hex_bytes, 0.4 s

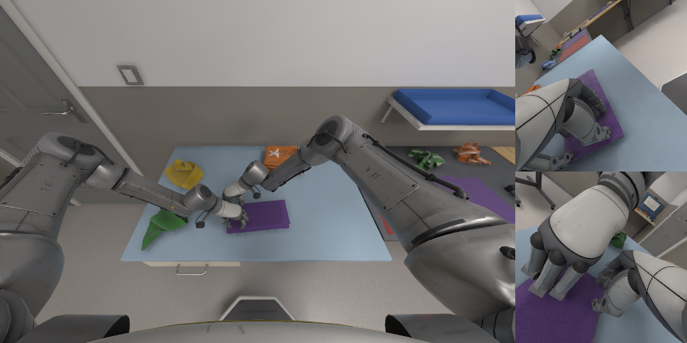R -109 713 416, 1 100 -5, -100 1 -9, 28, tips 15 28 134, 25 72 136, 6 72 135, -11 73 131. L -96 715 321, 1 100 -5, -99 0 -10, 27, tips 15 -29 134, 25 -73 135, 6 -72 135, -11 -73 131. Base. Head 0 48. Camera 1499, 0 75 67, 100 0 0

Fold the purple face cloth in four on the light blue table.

7FC7FD81F800800800BB18008008008008008008008008008008008007FF7FB83B800800800BB280080080080080080080C7F87FD800800800800800800800800
